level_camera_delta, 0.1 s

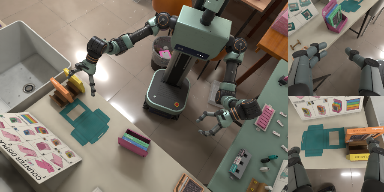R -233 862 483, -40 74 -53, -76 5 65, 126, tips 0 -93 134, 12 79 145, -12 102 130. L 384 820 268, -75 64 -18, -6 20 98, 43, tips 0 31 145, 12 -30 146, -12 -30 147. Base. Camera 1039, 11 89 45, 99 -12 0

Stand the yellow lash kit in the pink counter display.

R460502552500503500500t500499499i500500500m500500500 L500500500500500500501t500500500i500500500m500501499 B500500500
